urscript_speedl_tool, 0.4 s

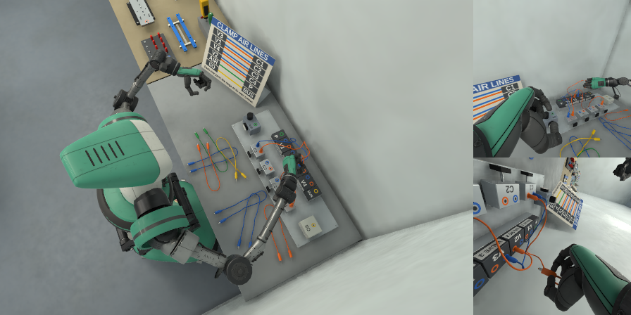R 287 1232 475, 79 40 47, -51 0 86, 1, tips 18 35 106, 19 56 108, 6 45 63, -10 43 55, -22 42 51. L -141 1101 725, 38 71 -60, -92 21 -34, 13, tips 17 -27 107, 18 -66 108, 6 -43 75, -10 -40 66, -22 -39 60. Base. Camera 1425, 0 93 37, 100 0 0

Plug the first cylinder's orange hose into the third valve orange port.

speedl(in_tool([0.066, -0.043, 0.078, -0.11, -0.02, -0.06]), a=5) # right
rq_move(255) # right
set_thumb([0.000, 0.000, 0.000]) # right
set_index([0.000, 0.000, 0.000]) # right
set_middle([0.000, 0.000, 0.000]) # right
set_ring([0.000, 0.000, 0.000]) # right
set_little([0.000, 0.000, 0.000]) # right
speedl(in_tool([0.000, 0.000, 0.000, 0.00, 0.00, 0.00]), a=5) # left
rq_move(222) # left
set_thumb([0.000, 0.000, 0.000]) # left
set_index([0.000, 0.000, 0.000]) # left
set_middle([0.000, 0.000, 0.000]) # left
set_ring([0.000, 0.000, 0.000]) # left
set_little([0.000, 0.000, 0.000]) # left
set_base([0.000, 0.000, 0.000])
